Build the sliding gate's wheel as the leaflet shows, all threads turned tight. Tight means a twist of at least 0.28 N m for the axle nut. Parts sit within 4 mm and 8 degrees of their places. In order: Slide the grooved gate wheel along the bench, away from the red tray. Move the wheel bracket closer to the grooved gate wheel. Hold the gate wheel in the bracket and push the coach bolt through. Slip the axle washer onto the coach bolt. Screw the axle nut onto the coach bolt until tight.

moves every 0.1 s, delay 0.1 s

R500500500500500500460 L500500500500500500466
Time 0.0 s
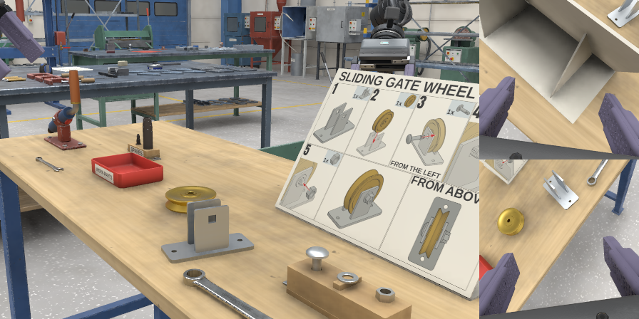C515 R424521444562578508490519402094e327452487 L571540513477574436408504538094e565467626

R500501500502501499460 L496501502
R500502500504502497460 L490502506501499500500
R501504501508505493500 L481504511502499500500
R501505501513507490460 L472505514502499500500
R501507501517509487500 L466505516502499500500
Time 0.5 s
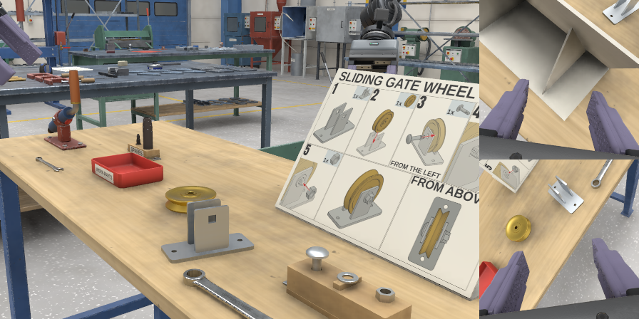C515 R425522444568572512486529405064e327454488 L565541516478575437407503537060e564467629

R503509501519510485500 L464504515502499500500
R504511502522510484500 L463504513
R504512502524510482500 L463504511501499500500
R505514503526510482500 L463503510502499500500
R506516505528508482500 L463503510
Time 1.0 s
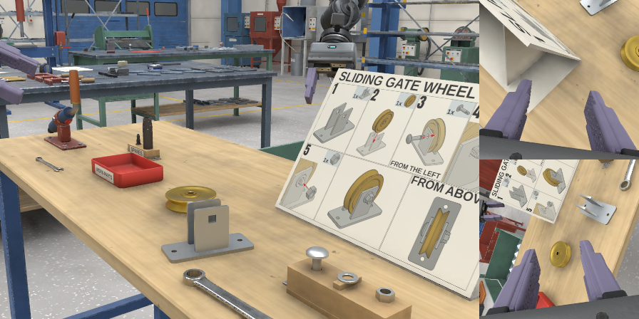C515 R426528445589541521485569430046e330469493 L544544523479577439406503535060e562467637

R506518507528505482500 L462502509501500500500
R507520509526502484500 L462502508
R507520510522500487500 L462502507501499500500
R506517510518498491500 L462502507
R504515509513495495500 L461501506
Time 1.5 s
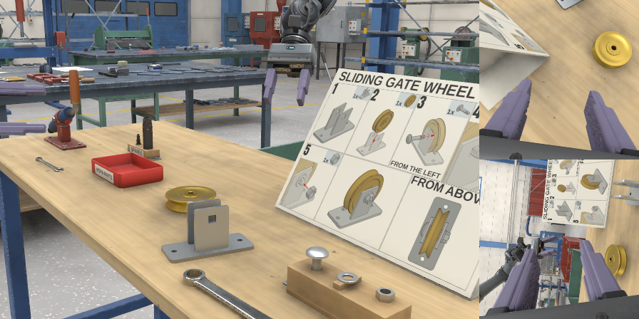C515 R430538450596502527506596472046e345483490 L523545528480578441406502534060e560471639

R503513508510494497500 L461501505501500501500
R503512509508493498500 L461500504
R502513512508492500500 L461501504
R502513513507489502500 L461501504
R502513512505487503500 L461500503
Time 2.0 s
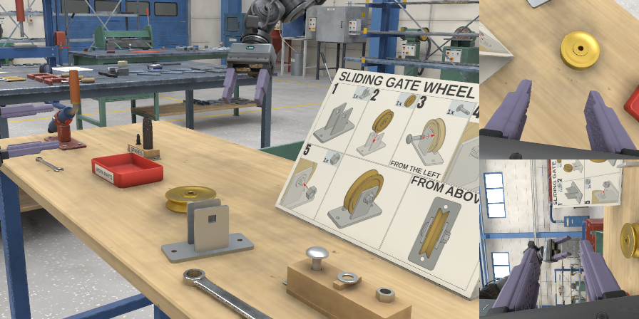C515 R431545455592492539512599492046e359482480 L502546530480579441406501534060e556478636

R502512511504485505500 L462499501
R501512512504484507500 L462499501500500501500
R500509510502486507500 L467499500
R500506507501490506500 L476500500
R500504503500494504500 L486500500
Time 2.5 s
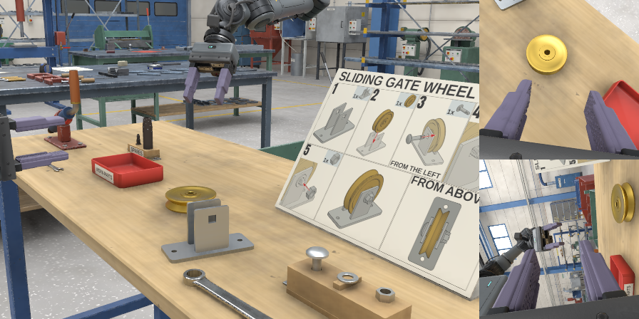C515 R432550460579498562503600500046e372479473 L482545530479578442406500534060e549489632

R500502501500497502500
hold
L500500500
hold
B505499500
B518497499
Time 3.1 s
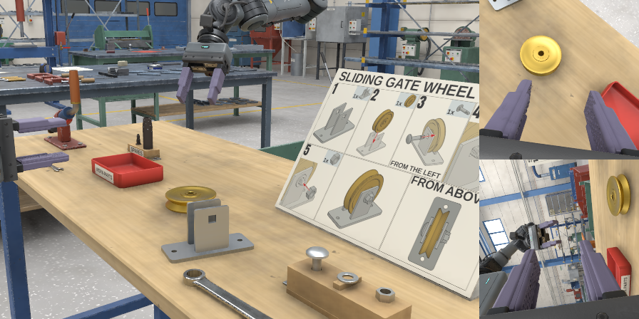C515 R432551461576500565500600500046e375478472 L479545530479578441406500534060e547491631

B531494497
B536493497
B530494497
B515497499
hold
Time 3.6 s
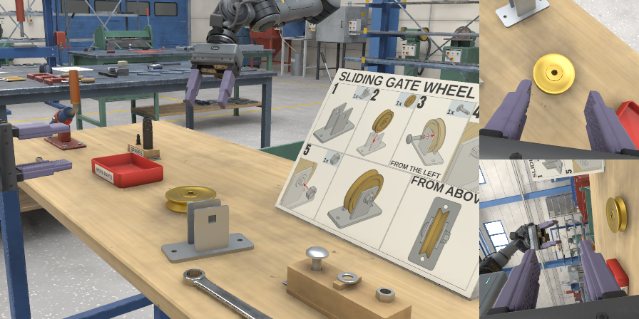C515 R438551447577500564500600500046e380478459 L486545516479578441406500534060e554491616

hold
hold
hold
hold
hold
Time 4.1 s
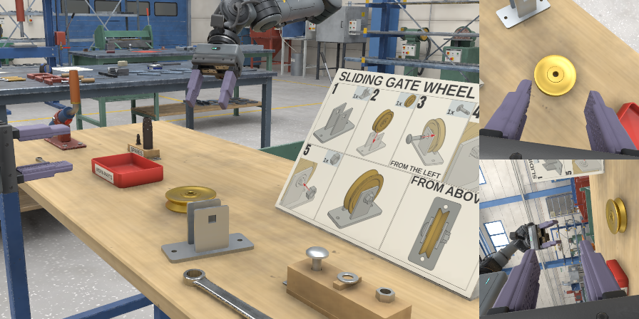C515 R438551447577500564500600500046e381478459 L486545516479578442406500535060e555491616

R500501500 L500501500
R500505500e500505500 L500505500e500505500
R500511500e499511500 L500511500e500512500
R500518501e500518500 L500518500e500518500
R500523500e502522501 L500523500e500521501
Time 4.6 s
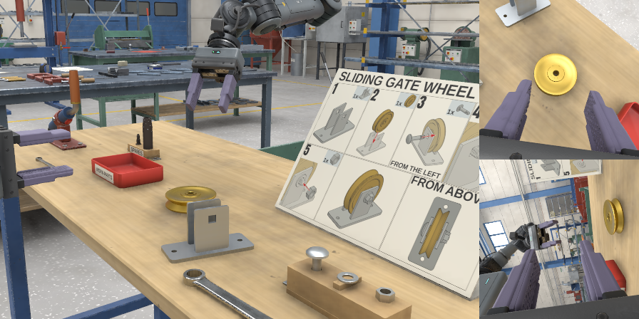C515 R438554447577500564500600500046e381481459 L486548516479578442406500535060e554493616

R500525500e504525502 L500525500e499522501
R500524500e504524502 L500524501e499521501
R500521500e502521501 L500521500e500520500
R500518500e499518499 L500518500e500519500
R500518499e499518499 L500518499e500519500
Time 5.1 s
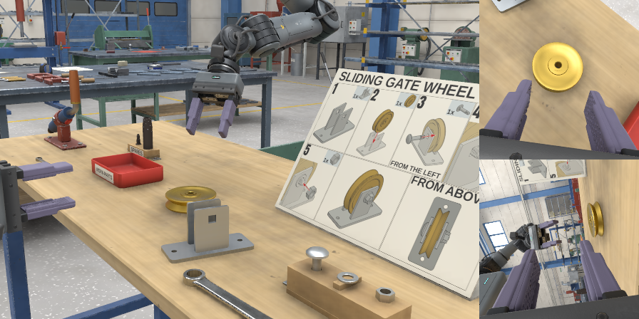C515 R438567447577500564500600500046e383494459 L486561516479578442406500535060e554505616

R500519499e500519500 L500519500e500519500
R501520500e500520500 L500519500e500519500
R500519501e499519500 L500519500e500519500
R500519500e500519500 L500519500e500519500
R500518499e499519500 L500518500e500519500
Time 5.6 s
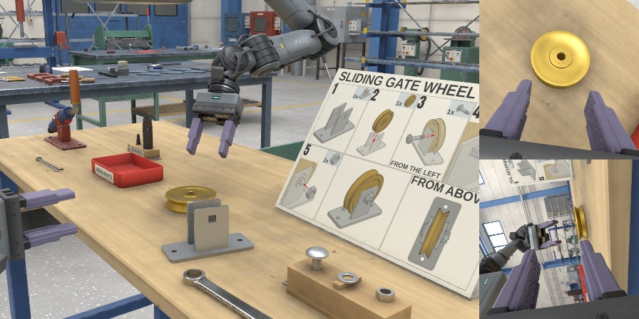C515 R438577447577500564500600500046e382505459 L486572516479578442406500535060e554516616

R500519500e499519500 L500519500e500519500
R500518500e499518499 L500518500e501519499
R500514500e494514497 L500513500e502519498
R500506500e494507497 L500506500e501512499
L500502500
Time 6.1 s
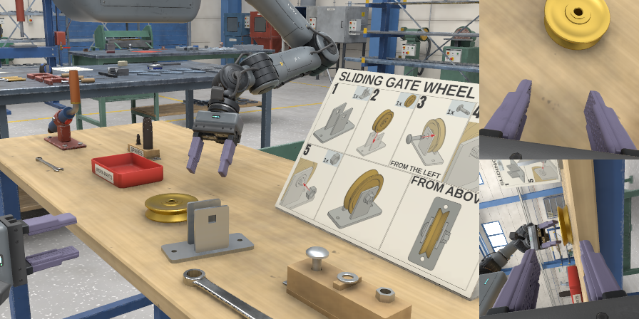C515 R438587447577500564500600500046e381514459 L486581516479578442406500535060e554526616

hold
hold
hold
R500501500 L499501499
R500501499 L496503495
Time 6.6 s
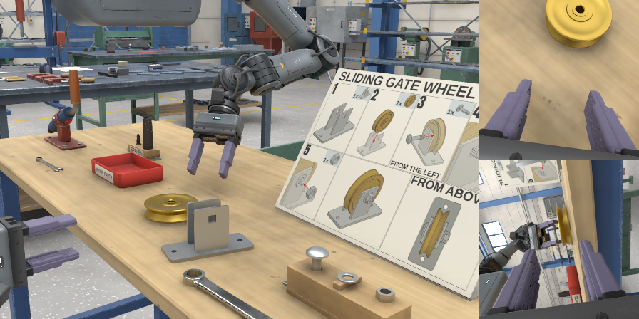C515 R438587447577500564500600500046e381515458 L486581516479578442406500534060e555527616

R501501499 L494505490
L490509484
R500500499 L486511479
L484512476
L485511476
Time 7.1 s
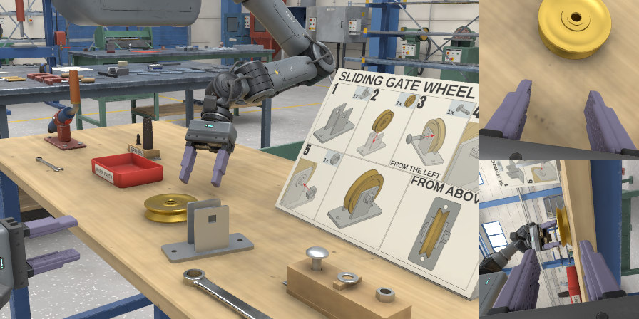C515 R438587447577500564500600500046e381515459 L481585509479578442406500535060e550532609

L488509478
L489506480
L486503478
L483501475
L478499472
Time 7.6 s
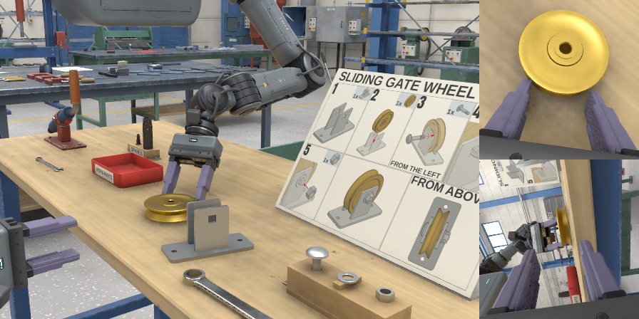C515 R438587447577500564500600500046e381515459 L475590497479579442406500534060e543538597

L475498468
L476498468e477507472
L477499470e477505473
L478499472e479503474
L479499473e480501475
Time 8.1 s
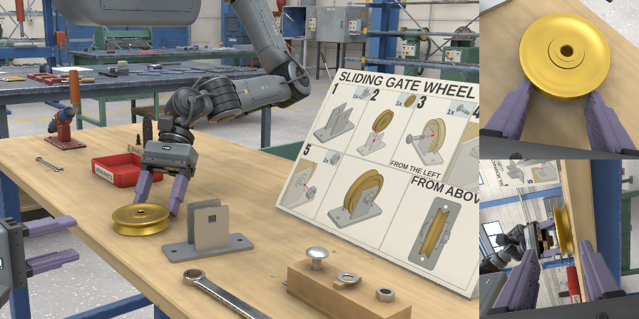C515 R438587447577500564500600500046e381515459 L462590480479579442406500534060e531542581

L482498475e483499478
L485499480e486498482
L489499486e490499488
L493499490
L496499495
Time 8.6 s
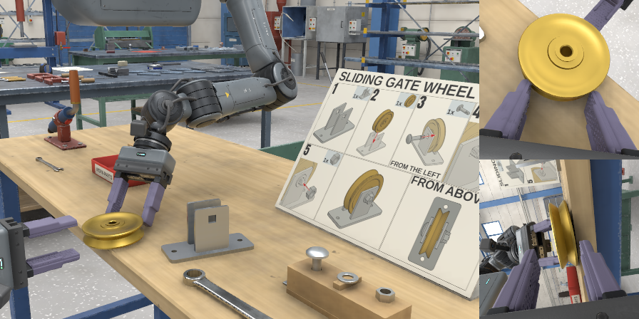C515 R438587447577500564500600500046e381515459 L454590468479579442406500534060e522542569

hold
hold
R503501502 L503494503499499501500
R506502505 L507487507498497500500
R511503510500501500500 L513480507498492499500
